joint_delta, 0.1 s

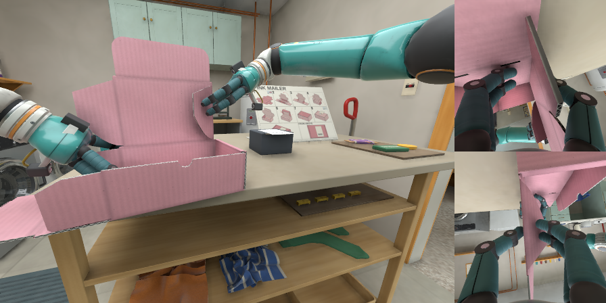R joints 92 47 -48 58 -50 84 20, 593 -62 156, -20 83 -52, -98 -19 7, 19, tips 0 -17 144, 12 17 146, -12 22 145. L joints 75 71 -61 107 -85 32 48, 551 100 32, 35 -70 -63, 93 19 31, 46, tips 0 33 145, 12 -29 145, -12 -31 147. Torso joints 428. Base. Head -13 15. Camera 192 -21 152, 95 -21 -25, -22 -98 0

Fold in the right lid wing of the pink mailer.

R499513505483506524483546t500472500i500524501m500530501 L491494486492484501494518t500500501i500464502m500500500 T499 B500500500
